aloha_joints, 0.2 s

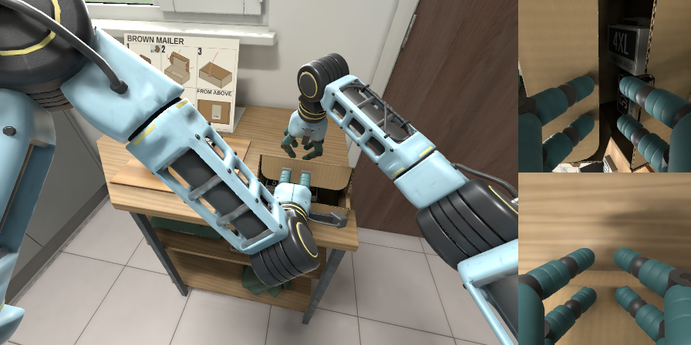R joints 82 0 -59 54 55 -94 138, 623 7 92, 29 8 -95, -2 -100 -9, 14, tips 19 -15 131, 19 15 131, -19 17 132, -19 -15 131. L joints 134 2 -128 128 -132 76 -42, 479 12 98, 90 -2 -43, -43 1 -90, 19, tips 19 19 130, 19 -16 130, -19 -17 130, -19 19 131. Torso joints 512. Base. Head 11 43. Camera 135 17 458, 72 15 -68, 20 -98 0
[2.332, 0.033, -2.235, 2.232, -2.308, 1.319, -0.733, 0.17, 0.019, 0.019, 0.130, 0.019, -0.016, 0.130, -0.019, -0.017, 0.130, -0.019, 0.019, 0.131, 1.427, -0.005, -1.034, 0.950, 0.959, -1.645, 2.413, 0.13, 0.019, -0.015, 0.131, 0.019, 0.015, 0.131, -0.019, 0.017, 0.132, -0.019, -0.015, 0.131, 0.512, 0.000, 0.000, 0.000, 0.201, 0.749]

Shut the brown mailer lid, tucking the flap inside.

[2.350, 0.112, -2.199, 2.206, -2.174, 1.190, -0.883, 0.25, 0.019, 0.018, 0.131, 0.019, -0.025, 0.132, -0.019, -0.023, 0.132, -0.019, 0.019, 0.130, 1.469, 0.019, -1.076, 1.083, 1.001, -1.767, 2.507, 0.13, 0.019, -0.015, 0.132, 0.019, 0.015, 0.131, -0.019, 0.016, 0.131, -0.019, -0.015, 0.131, 0.513, 0.000, 0.000, 0.000, 0.201, 0.749]
